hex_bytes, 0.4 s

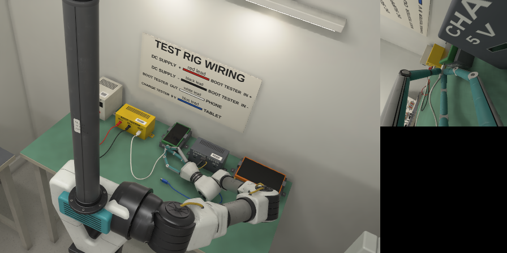R 80 1194 1107, -62 11 78, 1 99 -13, 0, tips 0 -12 198, 4 1 200, -2 2 199. Base. Camera 1233, 11 68 73, 99 -16 0

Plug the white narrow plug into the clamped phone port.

7E67FB8167A48117EDB9C800800800800800800800800800800800800
